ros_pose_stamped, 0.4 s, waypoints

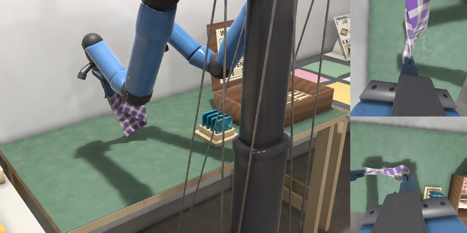R 567 -33 1127, 33 0 -94, 25 -96 9, 2. L 564 149 1053, 13 -28 -95, -99 -1 -13, 2. Base. Camera -880 863 1678, 74 -53 -42, -59 -81 -1
right_pose: {position: {x: 0.5667, y: -0.0331, z: 1.1274}, orientation: {x: 0.977, y: 0.132, z: 0.168, w: 0.023}}
right_gripper: {position: 0.0020}
left_pose: {position: {x: 0.5639, y: 0.1490, z: 1.0532}, orientation: {x: 0.696, y: -0.700, z: 0.149, w: 0.055}}
left_gripper: {position: 0.0020}
base: {forward: 0.0000, left: 0.0000, turn_left: 0.000}

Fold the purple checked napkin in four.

right_pose: {position: {x: 0.5768, y: -0.0328, z: 1.1071}, orientation: {x: 0.984, y: 0.129, z: 0.122, w: 0.017}}
right_gripper: {position: 0.0030}
left_pose: {position: {x: 0.5761, y: 0.1636, z: 1.0833}, orientation: {x: 0.702, y: -0.706, z: 0.087, w: -0.025}}
left_gripper: {position: 0.0037}
base: {forward: 0.0000, left: 0.0004, turn_left: 0.000}
